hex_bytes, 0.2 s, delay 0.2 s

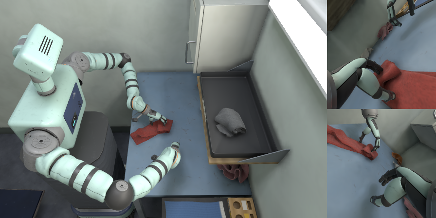R 30 1009 534, 3 100 8, 31 -9 95, 40, tips 12 13 104, 17 66 105, 4 66 105. L -56 1038 739, 13 99 -1, -99 13 11, 60, tips 13 -3 104, 17 -75 106, 3 -75 105. Base. Camera 1072, -2 77 63, 100 2 0

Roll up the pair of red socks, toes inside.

8008008008008008008048008008008008008008008008008017B97676FD8058003FF800800800800800800800800800800800800
